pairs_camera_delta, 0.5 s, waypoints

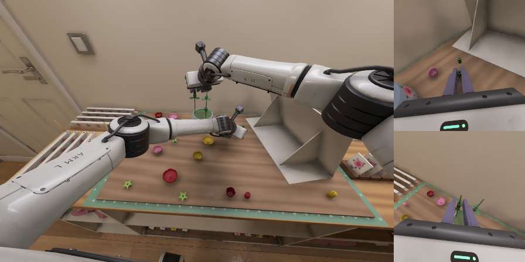R -10 -195 613, -26 -4 97, 94 -23 24, 21. L 221 -5 702, 50 6 86, 76 45 -47, 12. Base. Camera 520, 0 -72 -69

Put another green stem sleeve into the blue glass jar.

R: position x=+67 y=+27 z=-149 rotation rx=-2.0 ry=+3.4 rz=+3.0 | L: position x=+0 y=+0 z=+0 grip=-4 | base forward=+0 left=+0 turn_left=+0.0
